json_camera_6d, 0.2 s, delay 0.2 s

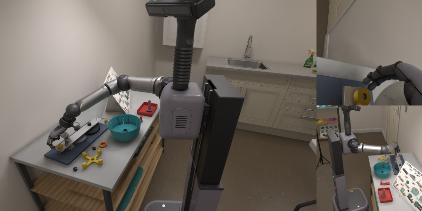R -503 204 887, -4 88 47, -87 20 -45, 41, tips 12 12 105, 20 66 106, 5 66 105, -8 34 56. Base. Camera 688, 3 -88 -47
{"arm": {"position": [-0.503, 0.204, 0.887], "rotation": [0.492, 0.425, -0.759, -0.870, 0.203, -0.450], "gripper": 0.041, "thumb": [0.012, 0.012, 0.105], "index": [0.020, 0.066, 0.106], "middle": [0.005, 0.066, 0.105], "ring": [-0.008, 0.034, 0.056]}, "base": [0.000, 0.000, 0.000]}

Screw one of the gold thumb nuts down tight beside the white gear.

{"arm": {"position": [-0.503, 0.203, 0.888], "rotation": [0.493, 0.425, -0.759, -0.869, 0.205, -0.450], "gripper": 0.033, "thumb": [0.012, 0.017, 0.104], "index": [0.020, 0.063, 0.105], "middle": [0.005, 0.063, 0.105], "ring": [-0.008, 0.034, 0.056]}, "base": [0.000, 0.000, 0.000]}
